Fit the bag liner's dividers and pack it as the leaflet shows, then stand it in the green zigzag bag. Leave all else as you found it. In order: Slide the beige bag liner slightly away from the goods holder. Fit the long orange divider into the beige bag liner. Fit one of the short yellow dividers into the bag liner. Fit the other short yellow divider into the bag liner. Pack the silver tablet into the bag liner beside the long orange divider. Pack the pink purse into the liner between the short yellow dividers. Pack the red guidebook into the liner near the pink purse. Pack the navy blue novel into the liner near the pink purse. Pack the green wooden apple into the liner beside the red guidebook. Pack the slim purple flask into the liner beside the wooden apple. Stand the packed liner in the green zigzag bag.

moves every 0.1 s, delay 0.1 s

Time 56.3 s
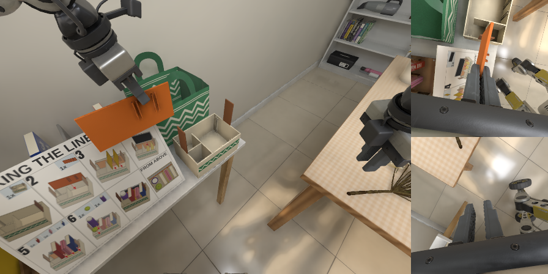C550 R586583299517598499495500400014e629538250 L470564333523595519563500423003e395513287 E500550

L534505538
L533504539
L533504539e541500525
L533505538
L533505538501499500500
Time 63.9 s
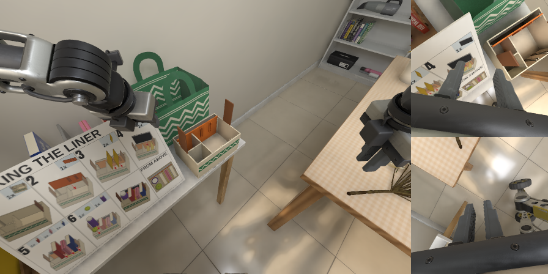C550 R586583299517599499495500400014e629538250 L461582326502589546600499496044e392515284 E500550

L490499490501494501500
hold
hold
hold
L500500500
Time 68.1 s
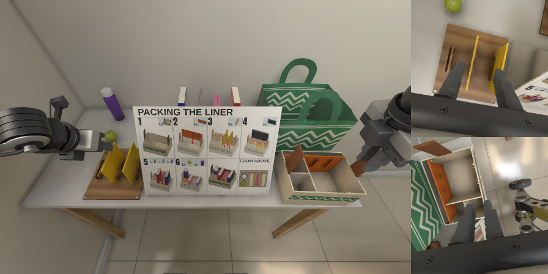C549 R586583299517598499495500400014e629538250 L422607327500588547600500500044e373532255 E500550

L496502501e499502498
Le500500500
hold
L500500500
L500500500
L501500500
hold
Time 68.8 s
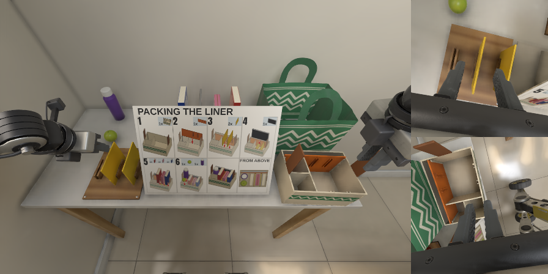C550 R586583299517598499495500400014e629538250 L421608328500588547600500500044e373533255 E500550

hold
hold
L501513502500501500480
L502525504
L502531503
L501531501
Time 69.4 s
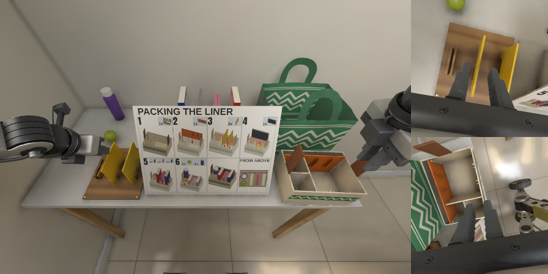C550 R586583299517598499495500400014e629538250 L421615329500588547600500500024e374534259 E500550

L500527500
L500521500e503512505
L500512500
hold
hold
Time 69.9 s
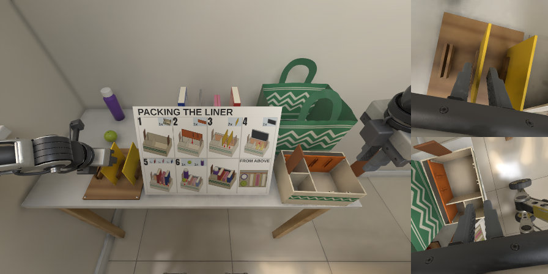C550 R586584299517598499495500400014e629538250 L421626329500588547600500500024e376539263 E500550

L500499500500501500476
L500500500
hold
hold
hold
hold
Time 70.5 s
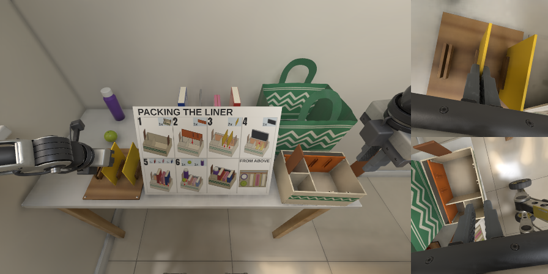C550 R586584299517598499495500400014e629538250 L421626329501588547600500499003e376539262 E500550

L500486500
L500470500
L500458500
L501453499500499500500
L508450497500497500500
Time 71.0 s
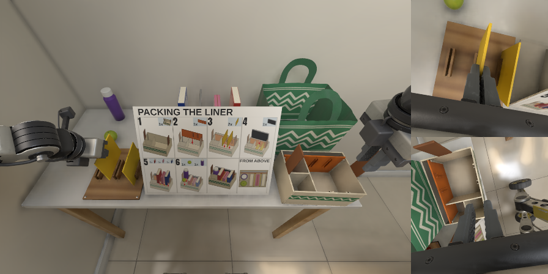C550 R586583299517598499495500400014e629538250 L422610329500588547600500499003e373535256 E500550

L516451494500494500500
L527457489500489501500e506488517
L536465485499486501500e512485534
L541470484499485500500e519483544
L543473483499484500500
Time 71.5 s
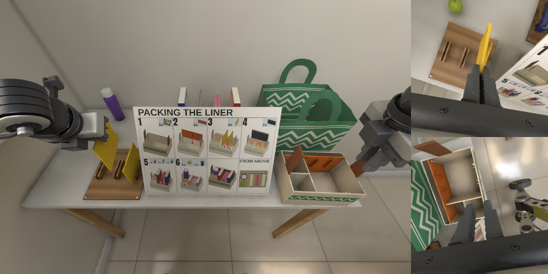C550 R586584299517598499495500400014e629538250 L437588322491589546598500519003e377528267 E500550

L543473482500483500500
L543473482500483500500
L543473482499483500500e549476549
L543473482499483500500e553472542
L543473481499484500500e557466532
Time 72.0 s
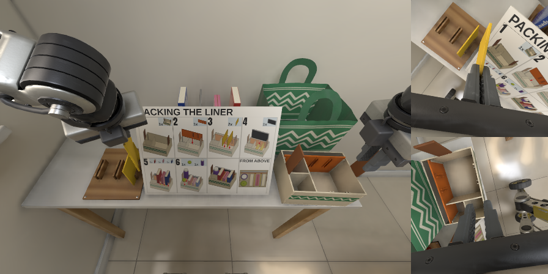C550 R586584299517598499495500400014e629538250 L460573312477589540588501548003e401516293 E500550

L542474481499485500500e558457519
L536478485500486500500e550459509
L527483488500489500500e537468501
L514491493e519482498
Le505494498
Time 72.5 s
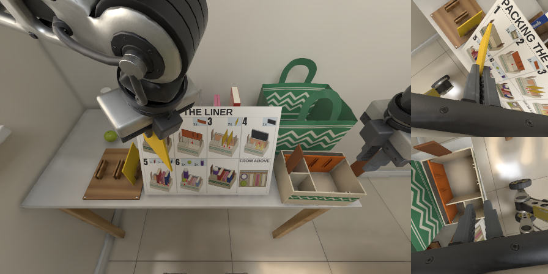C550 R586583299517598499495500400014e629538250 L476563305468589534575502566003e424498298 E500550

hold
hold
B500500499
B500500494
B500500484
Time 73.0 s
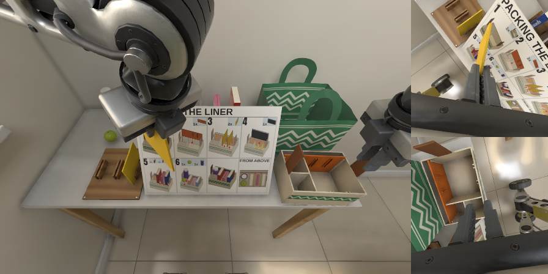C550 R586583299517598499495500400014e629538250 L476563305469589534576502565003e424498298 E500550

B500500471
R501500499 L501500500 B500500460
B500500450
L501500500 B500500441
B500500433
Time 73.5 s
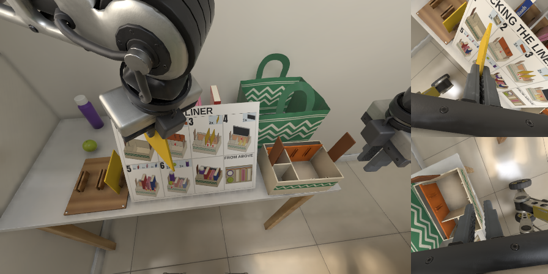C550 R586583299517598499495500400014e629538250 L476563305469589534576502565003e424498298 E500550

L501500500 B500500427
R501500499 B500500424
B500500422
B500500421
B500500423
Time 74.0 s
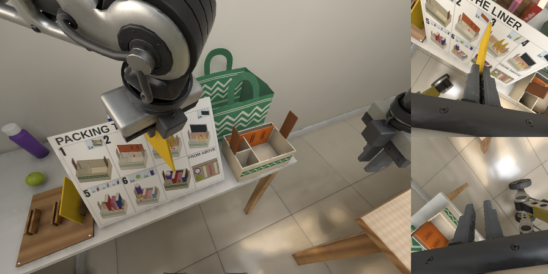C550 R587583299517599499495500400014e629538250 L476563305469589534576502565003e424498298 E500550

B500500427
B500500432
B500500439
B500500448
R499500501 B500500458
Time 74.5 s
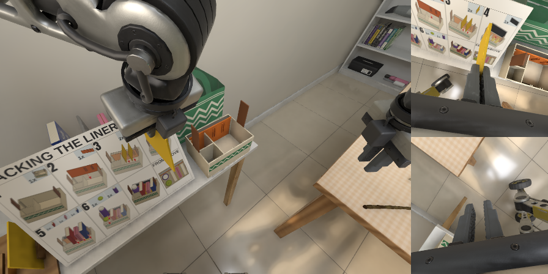C550 R587583299517599499495500400014e629538250 L476563305469589534576502565003e424498298 E500550

B500500469
L499500500 B500500480
hold
R499500501
hold
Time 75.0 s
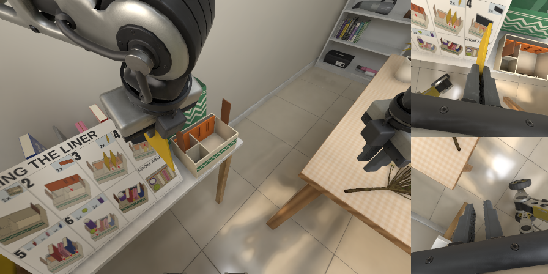C550 R586583299517599499495500400014e629538250 L476563305469589534576502565003e424498298 E500550

hold
hold
L508502513
L517504527
L524506539
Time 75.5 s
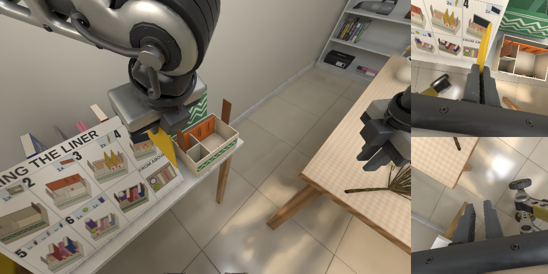C549 R586583299517598499495500400014e629538250 L480564311469589533576502565003e427499299 E500550

L528507545
L530508548
L530508549
L530507549
L530509548501500499500
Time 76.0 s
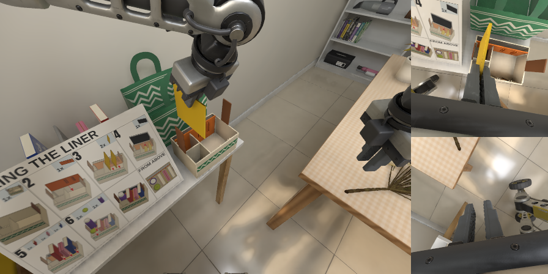C550 R586583299517598499495500400014e629538250 L495568336468589533575502566003e443506305 E500550

L527519544
L523530538
L516543526
L509550514
L503546505
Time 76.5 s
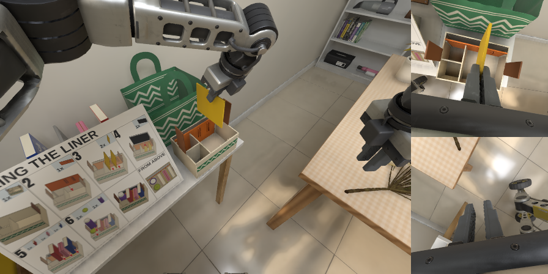C550 R586583299517598499495500400014e629538250 L506588353469589533575502566003e457520308 E500550

L501535501
L500520500
hold
hold
hold
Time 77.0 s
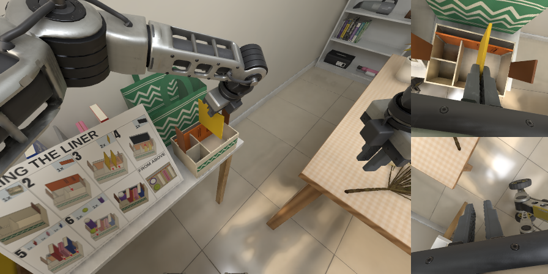C550 R586583299517598499495500400014e629538250 L506595353469589534575501566003e458526308 E500550

hold
L500508499
L499516498501500500500
L499513498
hold
hold
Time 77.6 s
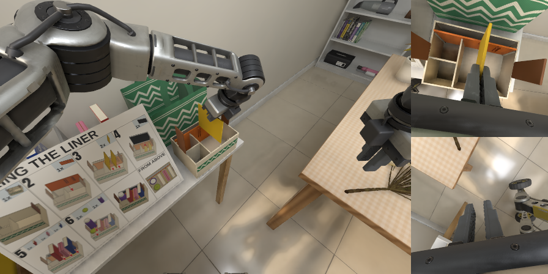C550 R586583299517598499495500400014e629538250 L505600352469589535575501566003e459528308 E500550

L500503500
L501506500
L501506501
L500504501
L499504501
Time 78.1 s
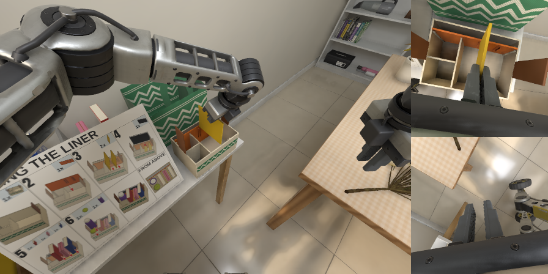C550 R586583299517598499495500400014e629538250 L506602352469589534575501566003e459529308 E500550

L499505501
L499508500
L500511499
hold
L500502500
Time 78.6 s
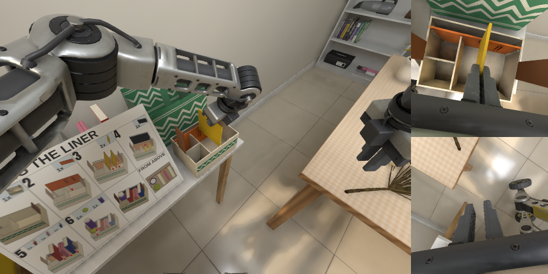C550 R586583299517598499495500400014e629538250 L505606352469589535575501566003e460532308 E500550

hold
L500500500
L500502500
L500510500
L500520500
L500529500
L500532501
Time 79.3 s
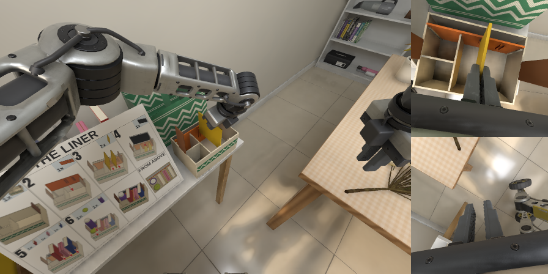C550 R586583299517598499495500400014e629538250 L505612352469589534575501566003e461536308 E500550

L500531500
L500528500
L500521500
L501513500
L500506500
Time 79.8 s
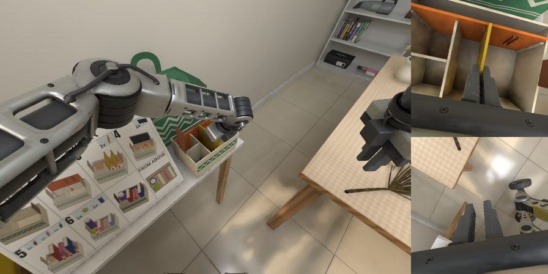C550 R586583299517598499495500400014e629538250 L505627352469589534575501566003e464545306 E500550

L500502500501500500511
hold
hold
hold
hold
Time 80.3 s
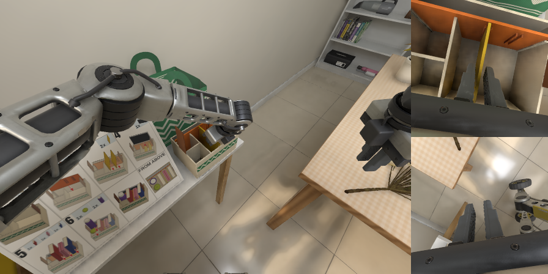C550 R586583299517598499495500400014e629538250 L505627352469588535575500566014e464545306 E500550

hold
L500485500
L500470500e495478505
L499458500e491469505
L496454497499501500500e484467505
